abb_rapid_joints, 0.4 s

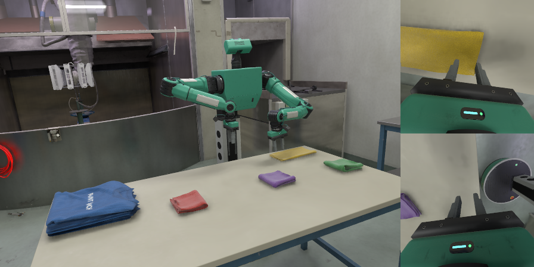R joints 102 64 -123 126 -98 69 -25, 440 -306 948, -1 1 -100, -100 6 1, 30. L joints 57 11 -77 90 56 -102 66, 529 -21 864, 0 12 -99, -13 -98 -12, 40. Torso joints 702. Base. Camera 1783 -1113 1383, -89 40 -23, 43 90 -7
T_ROB_R: MoveAbsJ [102.4,63.9,-122.9,126.1,-98.4,69.0,-24.7], vmax, fine, tool0;
T_ROB_R: g_MoveTo 30.1;
T_ROB_L: MoveAbsJ [57.2,10.9,-76.9,89.9,55.5,-101.6,65.7], vmax, fine, tool0;
T_ROB_L: g_MoveTo 40.1;
Set_torso [701.6];
Set_base [0.0,0.0,0.0];

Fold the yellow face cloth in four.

T_ROB_R: MoveAbsJ [102.6,66.6,-122.8,125.8,-98.3,69.8,-27.7], vmax, fine, tool0;
T_ROB_L: MoveAbsJ [56.3,7.7,-77.6,85.9,53.4,-102.0,70.6], vmax, fine, tool0;
Set_base [-0.1,0.0,0.0];
